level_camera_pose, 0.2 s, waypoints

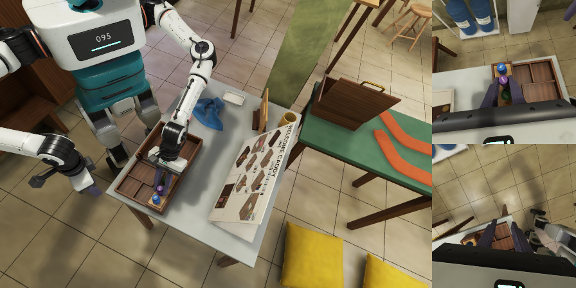R -336 782 271, 0 100 0, -60 0 80, 42. L -123 847 293, -19 89 -42, -91 0 41, 27. Base. Camera 935, 9 86 51, 99 -10 0
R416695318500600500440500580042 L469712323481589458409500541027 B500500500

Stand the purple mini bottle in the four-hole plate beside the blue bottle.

L469713323481588458409500541022
